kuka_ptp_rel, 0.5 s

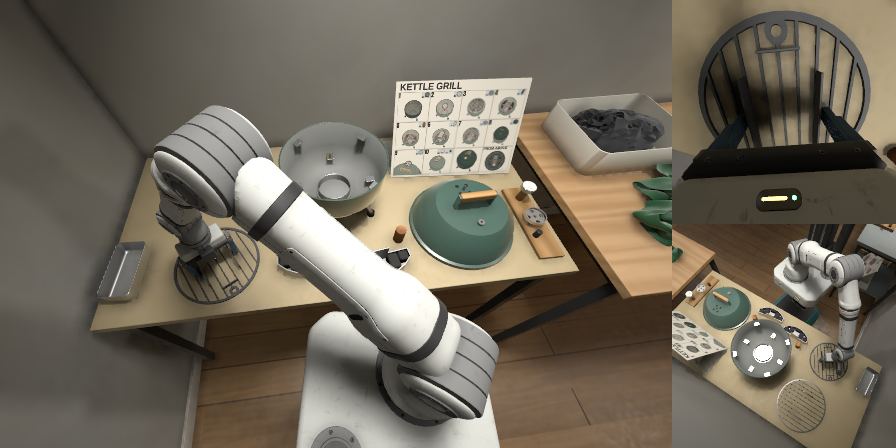R joints -63 51 93 0 35 21, 324 518 757, 0 0 -100, 67 -75 0, 106. Torso joints 472. Camera -6 155 1490, 54 3 -84, 6 -100 0

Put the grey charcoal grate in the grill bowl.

PTP_REL {A1 -0.05, A2 0.16, A3 -0.30, A4 -0.29, A5 0.44, A6 0.65}
GRIP(81.9)
